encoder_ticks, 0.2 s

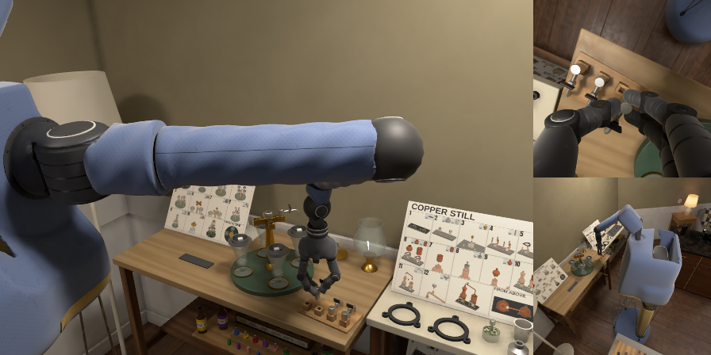R joints 97 75 -122 112 -65 -8 27, 570 -552 104, 0 0 -100, -14 99 0, 2, tips 0 -13 176, 15 11 177, -15 14 178. Torso joints 901. Base. Camera -540 -864 891, 87 36 -35, 36 -93 -6
3146,2898,660,3322,1306,1957,2359,2,0,-13,176,15,11,177,-15,14,178,901,0,0,2048

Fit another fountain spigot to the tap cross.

3185,2879,678,3346,1251,1984,2344,0,0,0,170,15,3,174,-15,2,173,905,0,0,2048
